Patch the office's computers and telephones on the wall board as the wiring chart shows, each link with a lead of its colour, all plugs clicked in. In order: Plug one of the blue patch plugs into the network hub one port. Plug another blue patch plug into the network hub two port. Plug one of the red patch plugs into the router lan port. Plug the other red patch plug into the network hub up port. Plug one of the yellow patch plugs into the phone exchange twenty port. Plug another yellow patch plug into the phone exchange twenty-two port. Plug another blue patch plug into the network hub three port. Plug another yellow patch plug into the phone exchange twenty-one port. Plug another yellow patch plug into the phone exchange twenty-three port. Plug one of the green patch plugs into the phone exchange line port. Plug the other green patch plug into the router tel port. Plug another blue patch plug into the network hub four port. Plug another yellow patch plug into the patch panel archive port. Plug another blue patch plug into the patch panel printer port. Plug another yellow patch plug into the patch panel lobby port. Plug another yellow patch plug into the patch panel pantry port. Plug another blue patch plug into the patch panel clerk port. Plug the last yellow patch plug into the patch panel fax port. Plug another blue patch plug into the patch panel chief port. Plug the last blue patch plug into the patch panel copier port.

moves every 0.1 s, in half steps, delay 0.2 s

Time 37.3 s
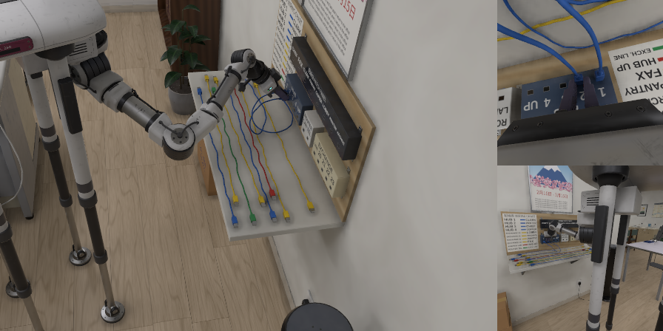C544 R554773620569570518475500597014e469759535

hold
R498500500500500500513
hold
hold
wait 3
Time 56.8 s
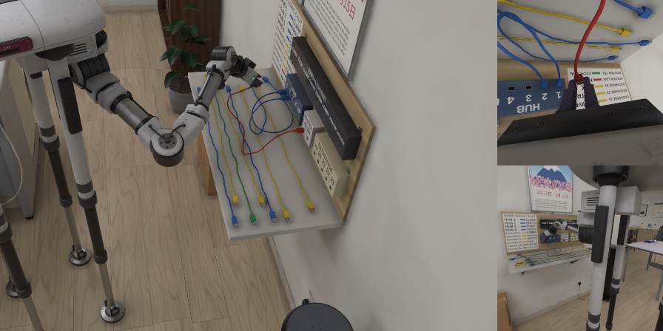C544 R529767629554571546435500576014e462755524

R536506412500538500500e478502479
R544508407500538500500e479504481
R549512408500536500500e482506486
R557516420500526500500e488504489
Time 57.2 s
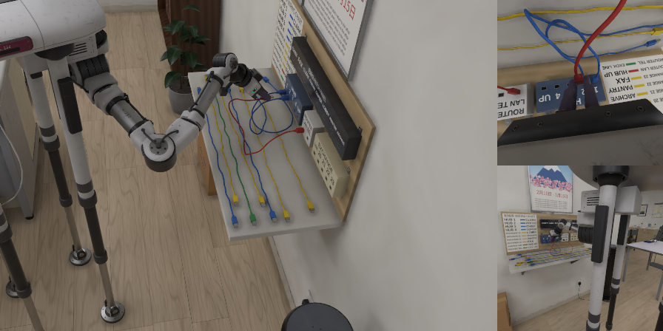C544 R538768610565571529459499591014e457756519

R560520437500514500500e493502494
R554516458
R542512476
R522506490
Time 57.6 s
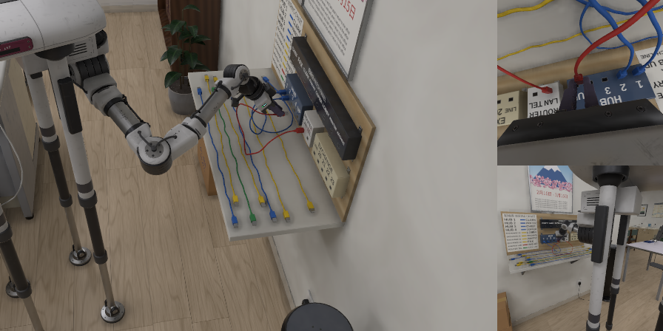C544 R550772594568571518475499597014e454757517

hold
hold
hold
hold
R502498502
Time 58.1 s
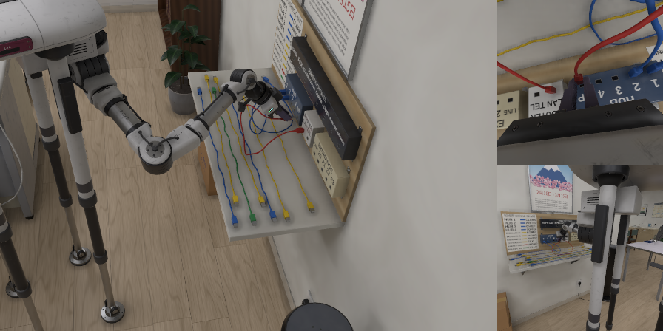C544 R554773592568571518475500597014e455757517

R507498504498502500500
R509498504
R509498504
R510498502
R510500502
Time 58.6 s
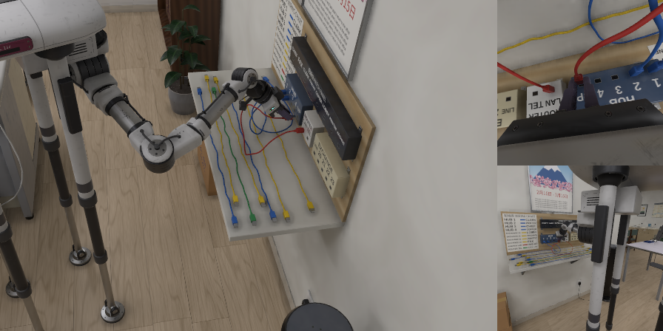C544 R556773593569571517475500597014e456757518

R510500502
R512500502
R512500502
R512500502
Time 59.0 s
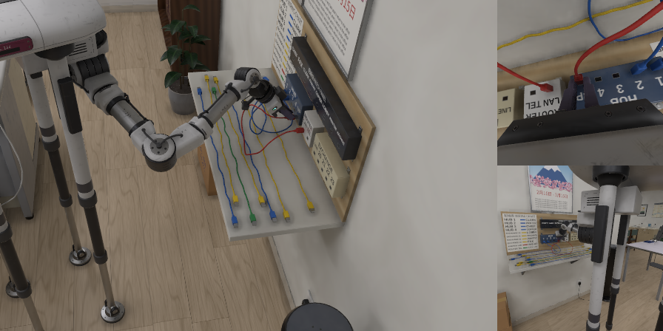C544 R558773593569571517476500597014e457756519

R513500505
R513500505
R518500504
R520500504
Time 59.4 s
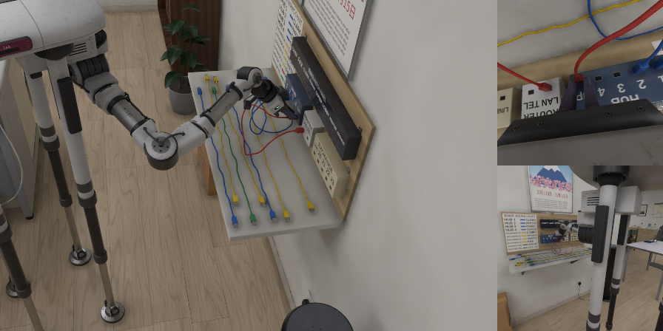C544 R559773594568572516476501597014e459756521

R515500505
R513500505
R511500504
R508500502
R504500501
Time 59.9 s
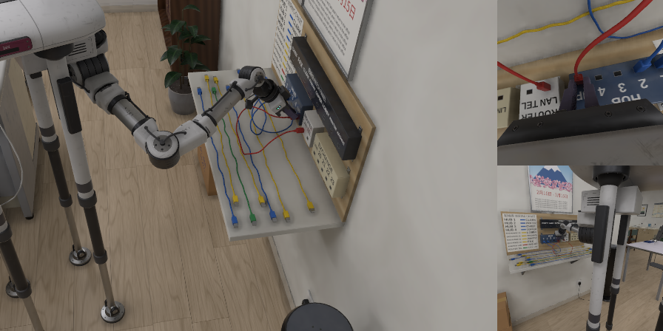C544 R560773594567572516476501597014e460755521

R500500500
hold
R500500502
hold
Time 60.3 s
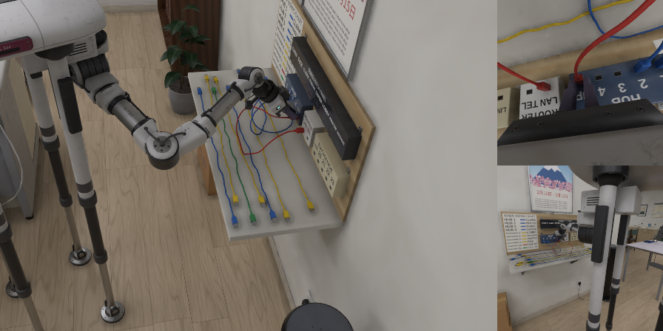C544 R560773594568571517475501597014e459756521

hold
R500500500500500500513
hold
hold
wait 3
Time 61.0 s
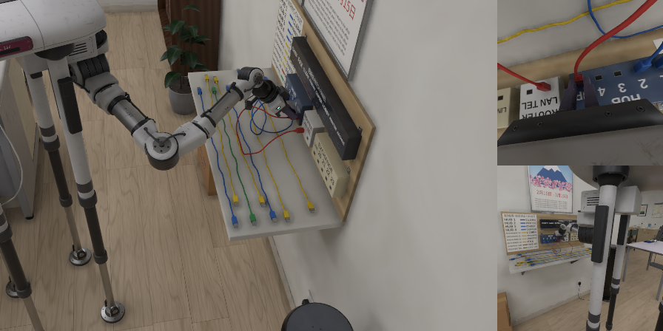C544 R560773594569571517476501597014e459756521

hold
hold
R485486495e494488489
R475472485
R477468454500506500500
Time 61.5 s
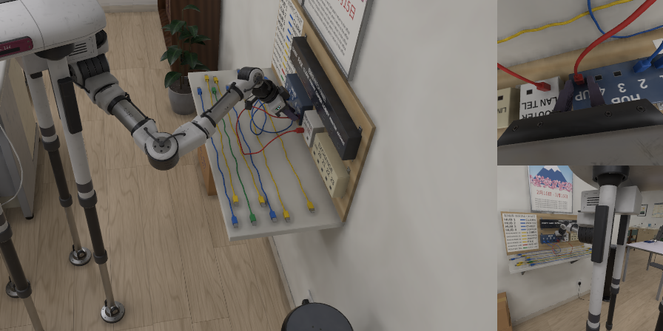C544 R560773594569571517476500597027e459756521

R486474428500512502500
R502486409500522502500e471492472
R517496399500534500503e480492480
R522502400502538500500e486496487
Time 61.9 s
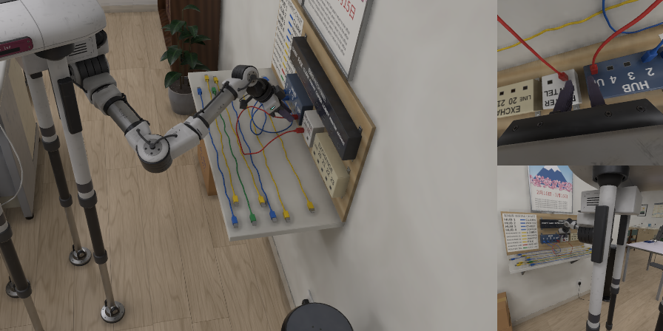C544 R556766582569571512482500598027e454754515

R521504406502538500504e493496493
R520504410500538500500e498496498
R518506414498540500500e502494500
R517508416500540500500e504492501
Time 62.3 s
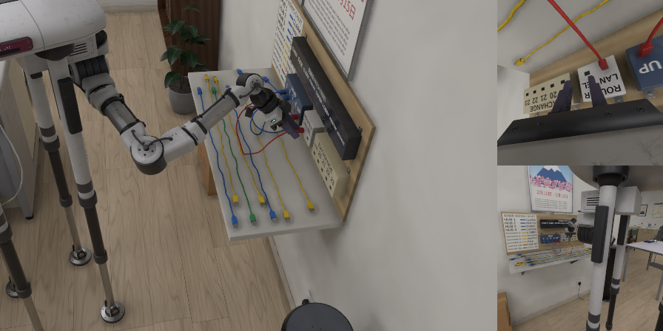C544 R561767561570571494509500600031e451753512

R517510416500538500504
R517512416500538500500
R517518416500538500500
R517530418500538500500e512500511
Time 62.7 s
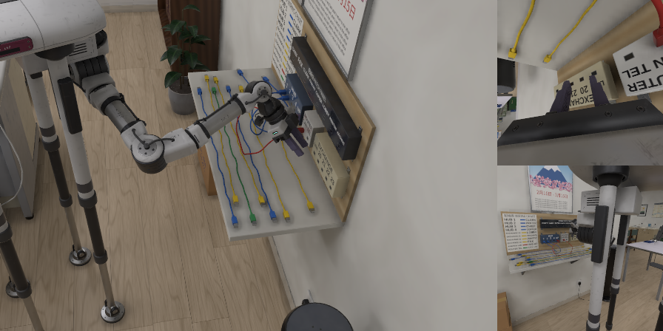C544 R565769543565571474537500593035e451752512

R516544420500538500500e514504513
R516560430500534500500e513516517
R515572446500528500500e512522519
R513568468498516500500
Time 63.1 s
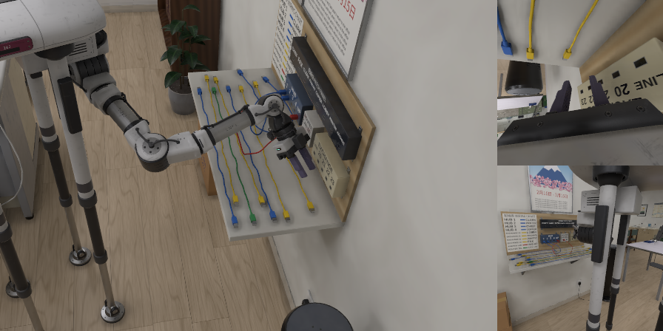C544 R568776525555571457562500578035e454752515

R509552484
R505528495
hold
hold
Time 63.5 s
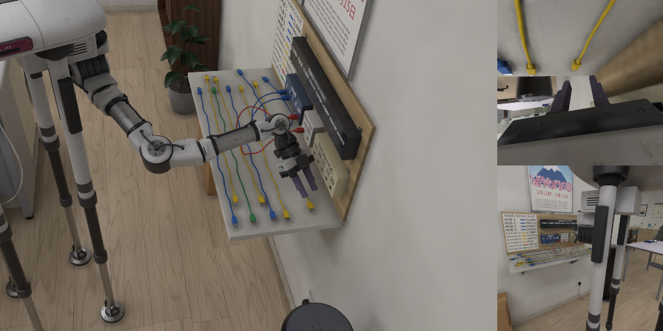C544 R571789519550571451570500572035e456757518

R505510495
R509520487502498500500
R511530488
R508532489
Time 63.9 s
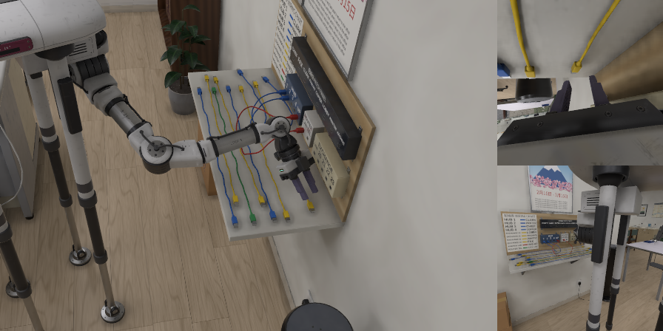C544 R572791518551571451569500572035e456758518

R506530493
R501522496
hold
R500504500
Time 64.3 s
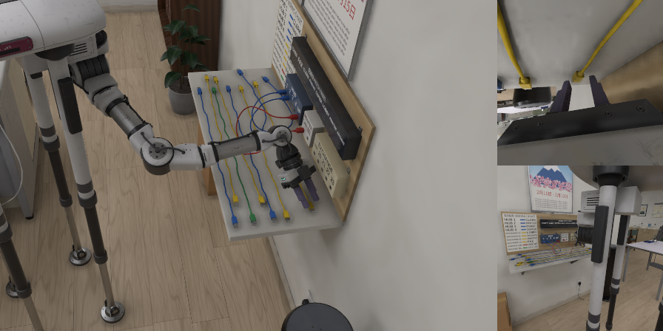C544 R573797516551571452569500573035e456760520

hold
R500500500500500500465
hold
hold
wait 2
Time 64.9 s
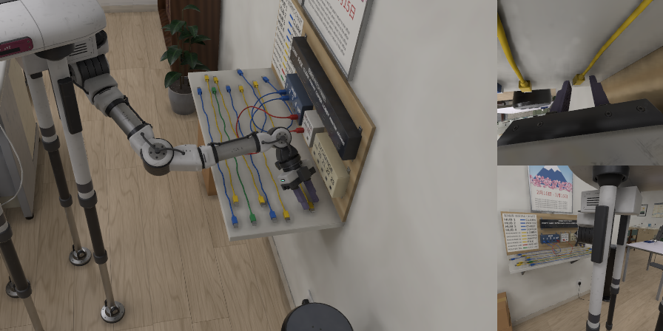C544 R573798516551571452569500573035e455761520

hold
hold
hold
R496484499500494500500e491488486
R492466500500488500500
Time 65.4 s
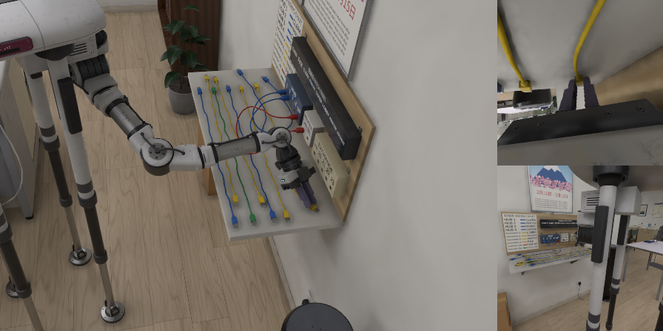C544 R573798516551571452569500573014e455761520

R489454504500478498500
R488456508498468498500
R487460512498464500500
R487464516500462500500e464488468
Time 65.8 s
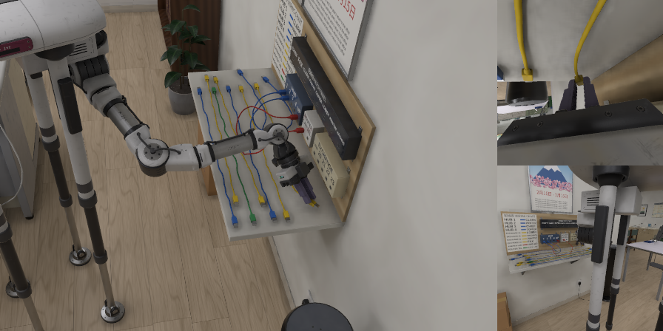C544 R571792516555571457562500579014e452759516

R483470521500462500500e463488470
R483476525500464500500e464492474
R482478527500464500500
R482480527500464500500
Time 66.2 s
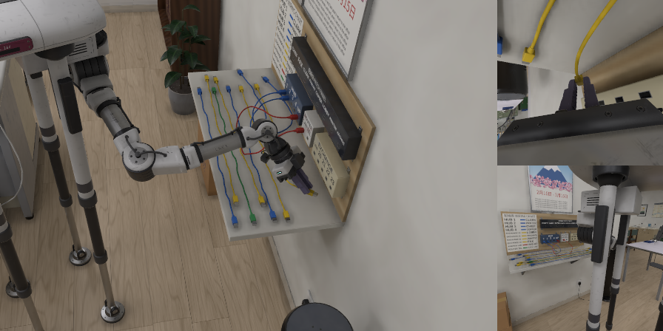C544 R568784519566570473538500592014e444757509

R480480529500464500500
R478480530500462500500
R481478531500462500500e477488483
R485476534500464500500
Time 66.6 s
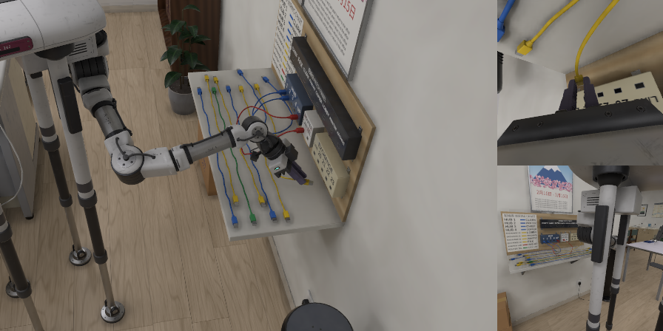C544 R564780526570571491512500599014e437756505

R500480539500464500500
R516482540500466500500
R528486534500478500500
R529492526
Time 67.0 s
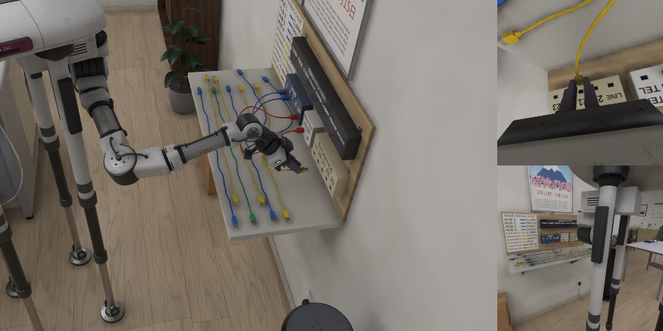C544 R561775533570570511485500599014e435754502

R518496514
R505498503
hold
hold
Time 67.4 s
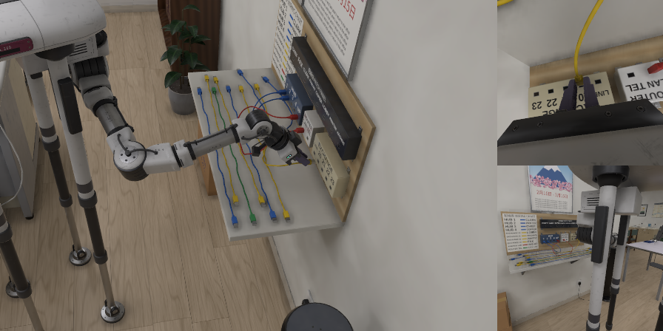C544 R567773539569571517475500597014e441752505

hold
R502502500
R506504499e506492501
R510504500502498500500
R510500502
R510500502500500500500
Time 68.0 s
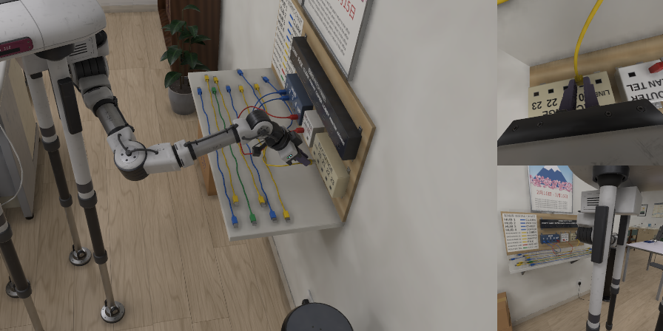C544 R567773538569571517475500597014e441752505

R510498502
R510500502
R512500502
R514500503
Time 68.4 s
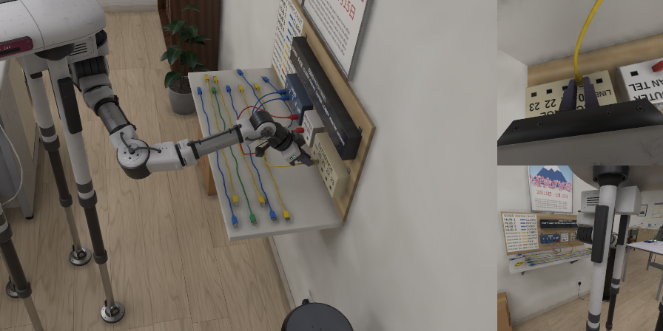C544 R569774539568571518475500597014e443751506

R514500503
R513500505
R517500506
R519500506
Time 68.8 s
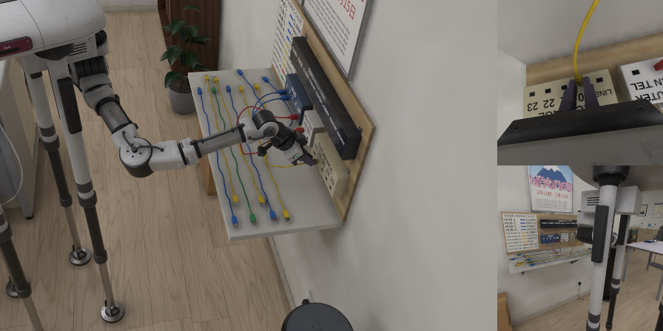C544 R571773539568571518475500597014e445751507

R521500506
R517502506
hold
R513502505
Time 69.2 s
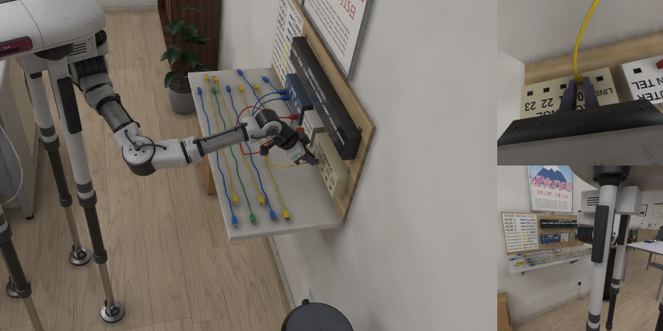C544 R572773539567572518475500597014e446750508

R507502504
R504502503
R502502502
R500502502
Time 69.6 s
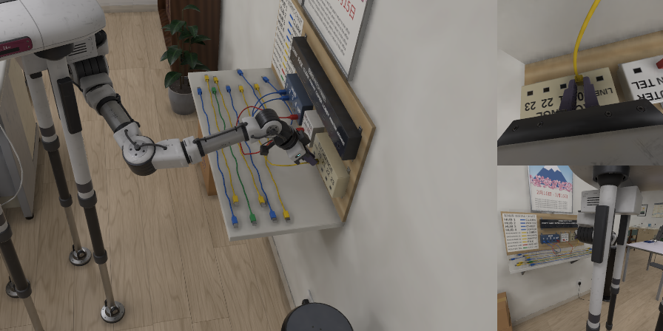C544 R572773539567572517475500597014e446750508

hold
hold
R500502502500500500513
hold
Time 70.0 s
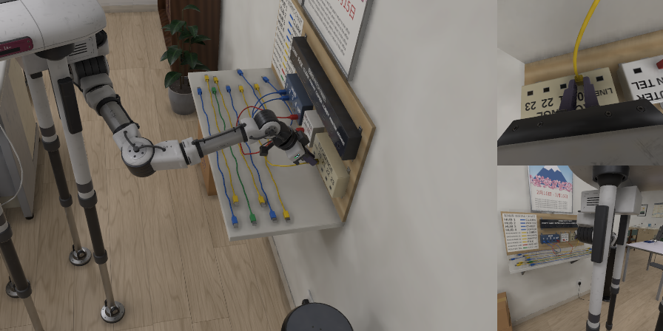C544 R572773539569571517475500597014e446751508

hold
hold
hold
R500498498
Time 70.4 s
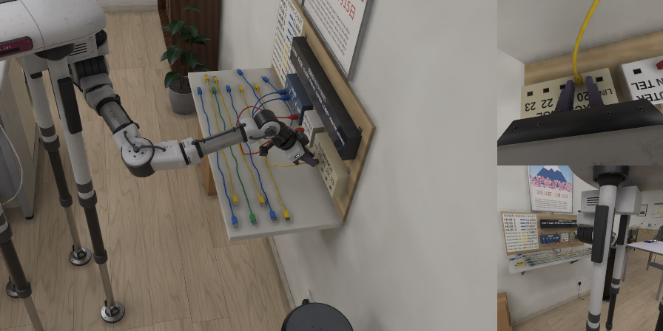C544 R572774540569571517475500597027e445751508

hold
hold
hold
R487486495
R473474490500502500500
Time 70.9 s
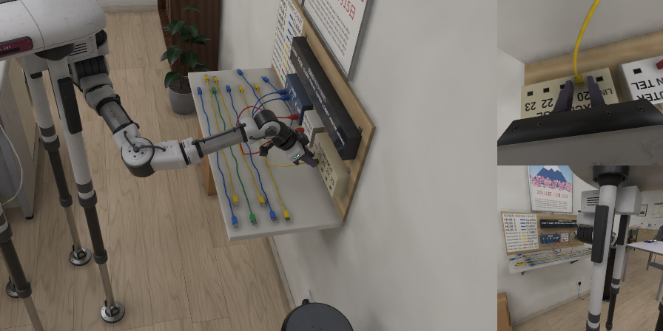C544 R572773539569571518475500597027e445751508

R469472483500514500500e475486481
R470478476500526500500e475484481
R473484472500534502500e480488486
R478490469500538502500e487492491
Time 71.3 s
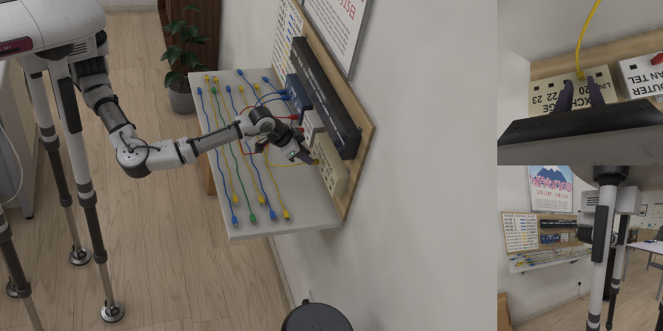C544 R568769537569570515479500598027e442750505

R483496466500538500500e493494494
R486500467500538500500e496496497
R486502467500538500500e502498500
R486504469500536500500e502498500
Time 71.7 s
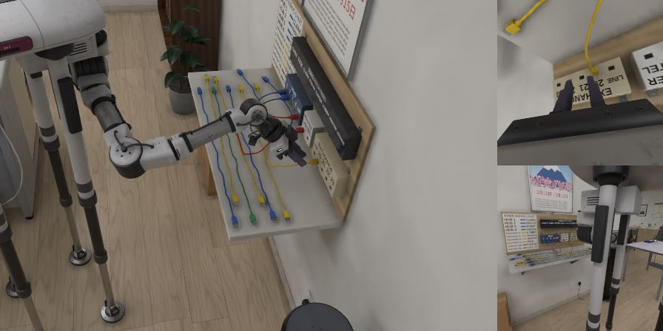C544 R563767531571571496506500600027e439748503

R486506469500536500500
R488508469500538500500
R488514471500538500500
R487518473500538502500
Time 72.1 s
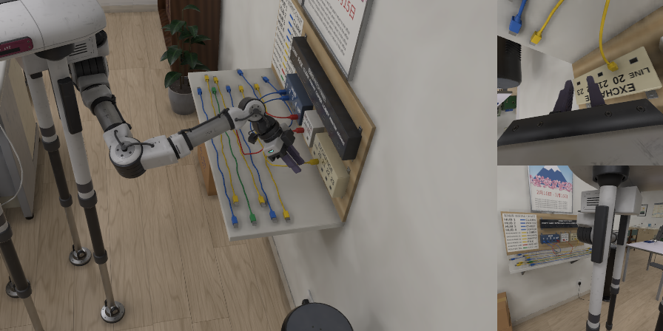C544 R560767523567571477533500594027e439747503

R487518475502538502500e520500512
R488520479500538500500e520498512
R488522479500538500500
R490524480500538500500
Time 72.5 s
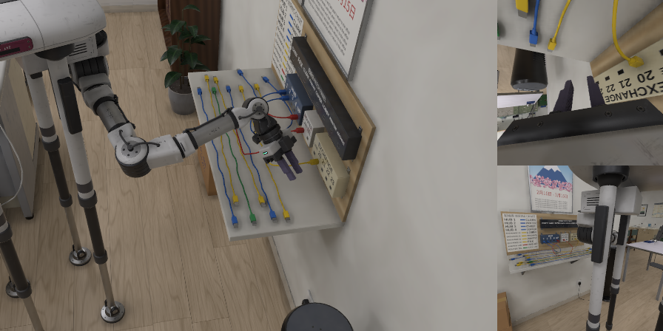C544 R557771518557571459558500581027e443748505

R490524480500538500500
R489526483500536502500
R489528483500536502500
R491532486500538500500e530504524
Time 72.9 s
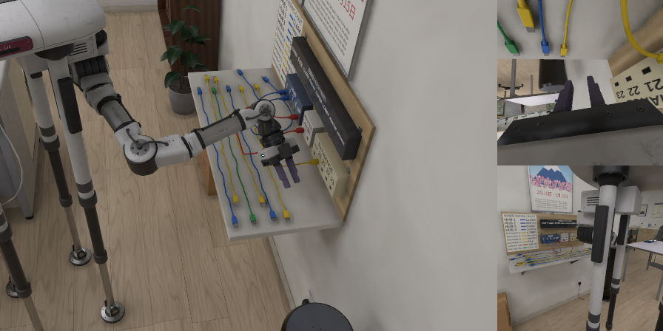C544 R555775513544571444579500561027e447750509

R493534486500538500500
R493536486500536500500
R495540487500524500500
R498538489500512500500
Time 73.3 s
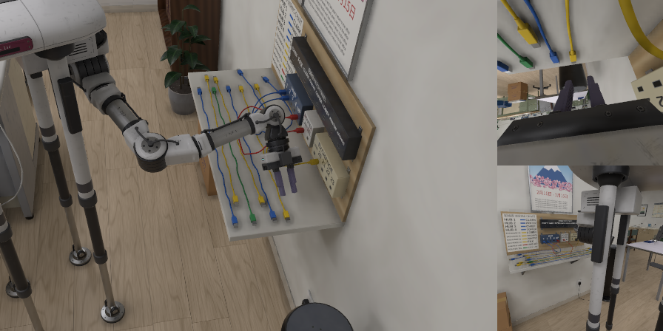C544 R553782510526571434593500537027e454751514

R499524494500506500500
hold
hold
hold
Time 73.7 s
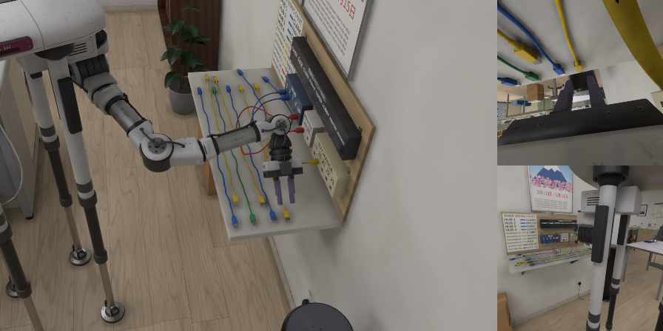C544 R552789507518571432597500525027e456755517

R502508492
R505520485
R505530485
R504532489e500508502
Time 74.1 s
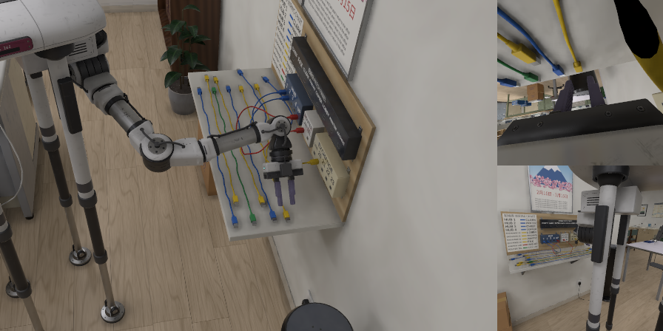C544 R552791506518571431597500525027e456755518

R501528494e500504500
R500520498
R500512500
hold
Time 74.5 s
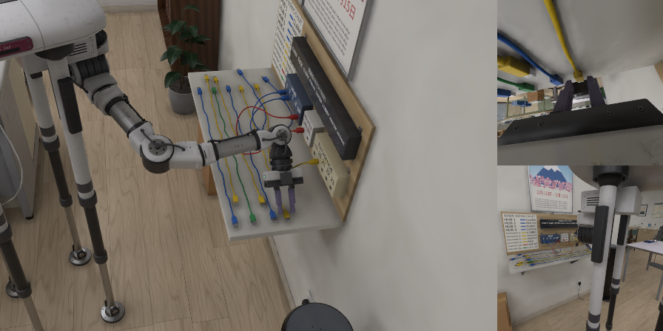C544 R553797504518571431597500525027e456757518

hold
R500498500500502500473
hold
R500500500
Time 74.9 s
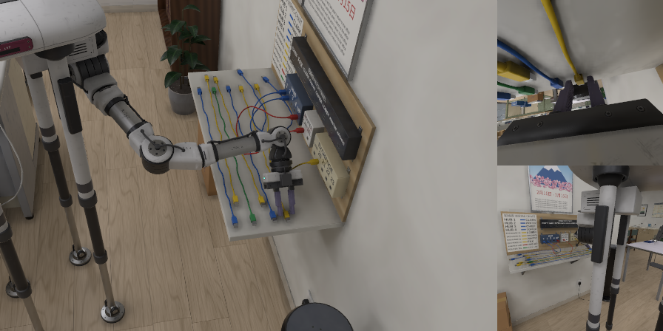C544 R553798504518571432597500525027e455757518

hold
hold
hold
hold
